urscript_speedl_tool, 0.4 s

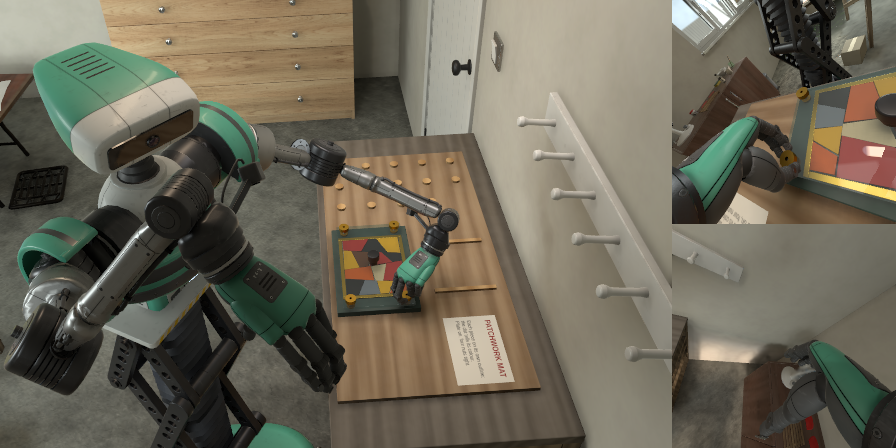R -73 629 497, 0 100 0, 89 0 -45, 96, tips 15 -12 123, 21 106 124, 4 106 125, -13 107 122, -28 104 102. L 133 1259 1159, -3 100 -2, 77 4 64, 18, tips 24 -31 124, 24 -65 125, 5 -63 125, -10 -43 56, -22 -41 51. Base. Camera 1319, -2 66 75, 100 4 0

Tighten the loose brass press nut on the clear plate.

speedl(in_tool([0.000, 0.000, 0.000, 0.00, 0.00, 0.00]), a=5) # right
rq_move(0) # right
set_thumb([0.000, 0.000, 0.000]) # right
set_index([0.000, 0.000, 0.000]) # right
set_middle([0.000, 0.000, 0.000]) # right
set_ring([0.000, 0.000, 0.000]) # right
set_little([0.000, 0.000, 0.000]) # right
speedl(in_tool([0.000, 0.000, 0.000, 0.00, 0.00, 0.00]), a=5) # left
rq_move(170) # left
set_thumb([-0.008, 0.026, 0.001]) # left
set_index([0.001, -0.021, 0.001]) # left
set_middle([0.002, -0.023, 0.001]) # left
set_ring([0.000, 0.006, 0.011]) # left
set_little([-0.001, 0.002, 0.007]) # left
set_base([0.000, 0.000, 0.000])
